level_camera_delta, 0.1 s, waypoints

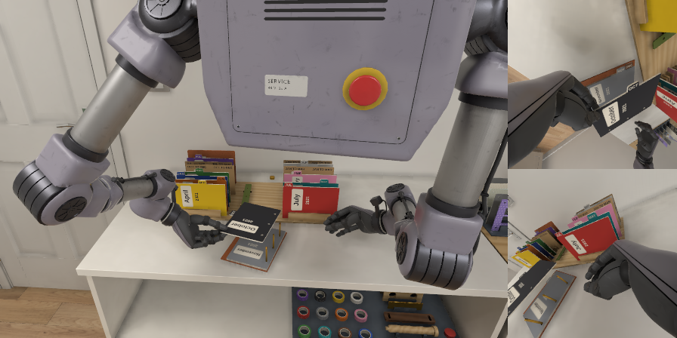R 211 608 804, -88 47 3, 11 15 98, 4, tips 15 37 125, 21 57 125, 5 57 125, -12 57 122, -30 58 110. L -97 590 767, 100 7 -1, 7 -99 -10, 0, tips 15 -41 123, 21 -53 125, 5 -51 125, -12 -43 55, -28 -40 51. Base. Camera 690, -1 46 89, 100 2 0

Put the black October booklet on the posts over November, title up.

R500500500500500500499t500500500i500500500m500499500r499501500l500500500 L502504500500500500501t505469483i499516493m500515491r500500500l500501500 B501500500
